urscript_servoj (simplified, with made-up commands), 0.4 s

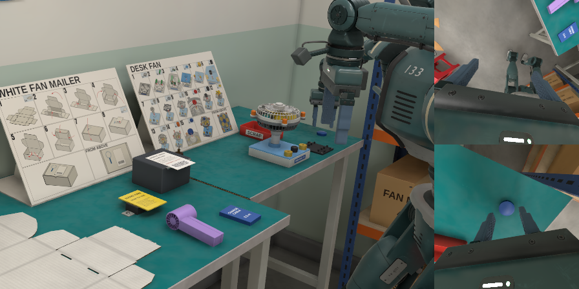R joints 73 106 -114 54 -60 62 -146, 96 -774 42, -1 0 -100, -100 8 1, 50. L joints -18 125 43 122 -52 89 -130, 329 256 345, 0 0 -100, 0 -100 0, 110. Torso joints 399. Base. Camera 621 1357 679, -7 -94 -33, -100 4 8
right: servoj([1.2772, 1.8512, -1.9966, 0.9472, -1.0482, 1.0753, -2.5449])
right: rq_move(140)
left: servoj([-0.3205, 2.1790, 0.7554, 2.1234, -0.8997, 1.5447, -2.2709])
left: rq_move(0)
set_torso([0.399])
set_base([0.000, 0.000, 0.0000])

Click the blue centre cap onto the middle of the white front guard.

right: servoj([1.2875, 1.8366, -2.0406, 0.9362, -1.0211, 1.0517, -2.5554])
left: servoj([-0.3211, 2.1806, 0.7557, 2.1228, -0.8992, 1.5444, -2.2706])
set_base([0.000, 0.000, -0.0001])
